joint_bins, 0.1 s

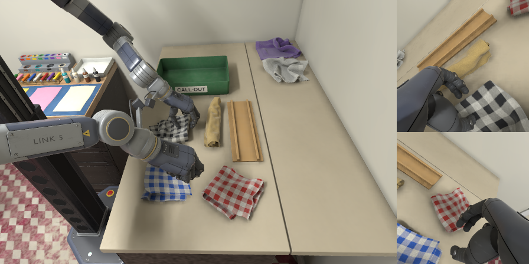R joints 65 75 -114 96 45 -38 53, 512 -251 127, -1 10 -99, 100 6 -1, 32, tips 15 23 125, 24 70 126, 6 70 125, -10 41 66, -22 40 59. L joints 29 35 -90 83 2 -68 67, 484 39 32, -2 1 -100, -100 -2 2, 37, tips 15 -21 124, 23 -73 125, 6 -73 125, -10 -40 66, -22 -39 60. Torso joints 808. Base. Camera 602 -631 641, -8 71 -70, 100 4 -7

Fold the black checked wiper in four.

128 128 128 128 128 128 128 85 128 128 128 128 128 128 128 128 128 128 128 128 128 128 128 127 128 128 127 127 129 128 99 128 128 128 128 128 128 128 128 128 128 128 128 128 128 128 128 128 128 128
